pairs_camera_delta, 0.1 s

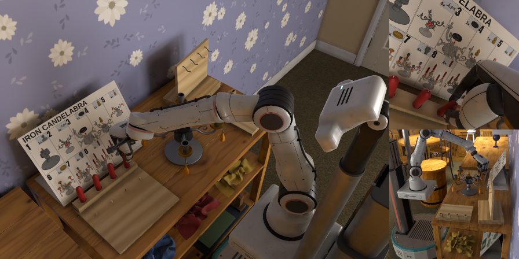R -266 98 1362, -1 69 72, -61 -58 54, 5, tips 21 46 177, 23 83 178, 9 62 98, -14 57 87, -30 57 78. Base. Camera 1154, 1 -69 -72

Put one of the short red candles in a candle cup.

position x=+0 y=+0 z=+0 grip=-5 thumb thumb_x=+1 thumb_y=+14 thumb_z=-4 index index_x=+2 index_y=-13 index_z=-4 middle middle_x=+0 middle_y=+0 middle_z=-4 ring ring_x=-1 ring_y=+1 ring_z=-4 little little_x=+0 little_y=+1 little_z=-3
